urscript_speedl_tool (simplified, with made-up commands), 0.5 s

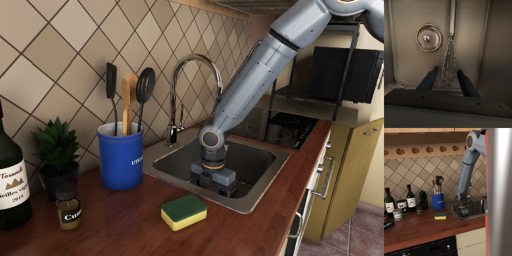R 87 506 665, 5 100 6, 80 0 -61, 63. Camera 527, 2 32 95, 100 -6 0

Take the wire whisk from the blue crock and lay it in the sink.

speedl(in_tool([0.000, -0.002, -0.024, 0.00, 0.00, 0.00]), a=5)
rq_move(108)
